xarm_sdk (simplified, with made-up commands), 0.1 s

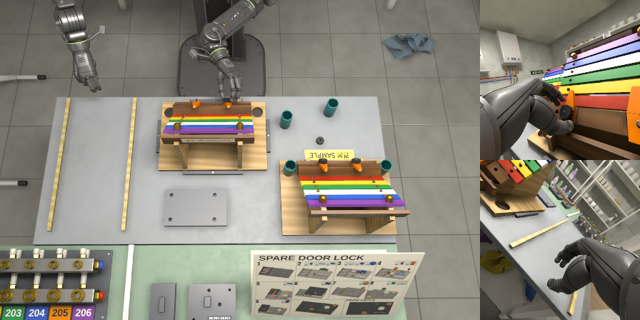R 449 -374 90, 10 0 -100, 98 20 10, 30, tips 13 18 104, 20 61 105, 5 61 106, -8 34 56, -18 33 50. L 504 48 95, 77 0 -64, -47 -67 -57, 37, tips 13 -14 104, 20 -64 105, 6 -64 105, -9 -34 56, -19 -33 49. Base. Camera 1126 77 1246, -34 1 -94, 1 100 0
right.set_servo_cartesian([449.0, -374.1, 90.4, 174.5, 0.9, 101.3])
right.set_gripper_position(321)
right.move_thumb(12.7, 17.8, 104.5)
right.move_index(19.7, 60.7, 105.2)
right.move_middle(4.9, 60.8, 105.5)
right.move_ring(-8.4, 33.6, 55.7)
right.move_little(-17.6, 32.8, 49.7)
left.set_servo_cartesian([503.6, 47.8, 95.4, -138.1, -30.8, -60.1])
left.set_gripper_position(391)
left.move_thumb(12.9, -14.4, 104.4)
left.move_index(19.7, -64.2, 105.0)
left.move_middle(5.6, -63.9, 105.2)
left.move_ring(-8.6, -33.9, 55.7)
left.move_little(-18.5, -33.5, 49.4)
base.move(0.0, 0.0, 0.0)

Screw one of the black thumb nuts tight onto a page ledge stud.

right.set_servo_cartesian([449.2, -374.1, 90.3, 174.5, 0.9, 101.3])
right.set_gripper_position(319)
right.move_thumb(12.9, 17.9, 104.1)
right.move_index(19.6, 59.9, 105.2)
right.move_ring(-8.5, 33.3, 55.4)
right.move_little(-18.1, 32.8, 49.2)
left.set_servo_cartesian([504.1, 47.7, 94.7, -138.1, -30.7, -60.1])
left.set_gripper_position(308)
left.move_thumb(12.9, -20.4, 104.4)
left.move_index(19.7, -59.2, 105.0)
left.move_middle(5.6, -57.8, 105.2)
left.move_ring(-8.6, -33.9, 55.8)
left.move_little(-17.5, -32.5, 50.4)
base.move(0.1, 0.0, 0.0)
